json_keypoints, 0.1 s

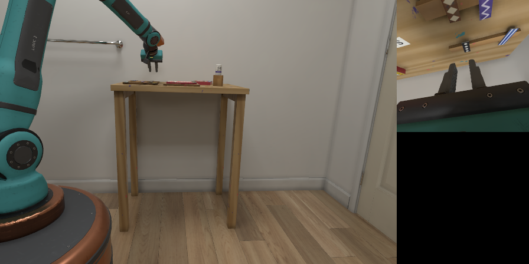R 906 -47 876, 66 22 -72, -32 95 0, 25. Camera -444 -681 869, 94 25 -23, 27 -96 3
{"arm": {"points": [826.8, -73.9, 962.0, 913.5, -68.1, 876.3, 899.0, -25.7, 876.1]}}

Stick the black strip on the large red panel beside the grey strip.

{"arm": {"points": [844.7, -54.1, 963.0, 931.9, -48.2, 877.7, 917.3, -5.8, 877.6]}}
